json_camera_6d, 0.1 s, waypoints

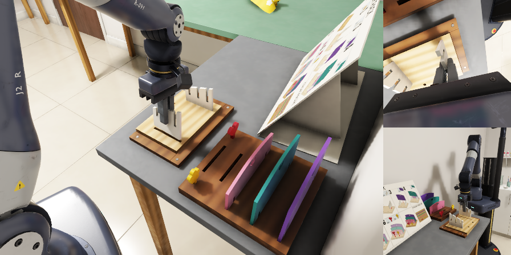R -60 -25 658, -2 78 62, -65 46 -60, 6. Camera 516, -6 -71 -70
{"arm": {"position": [-0.060, -0.025, 0.658], "rotation": [0.757, 0.416, -0.503, -0.653, 0.461, -0.602], "gripper": 0.006}}

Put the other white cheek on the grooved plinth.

{"arm": {"position": [-0.064, -0.023, 0.665], "rotation": [0.788, 0.392, -0.474, -0.615, 0.477, -0.628], "gripper": 0.000}}
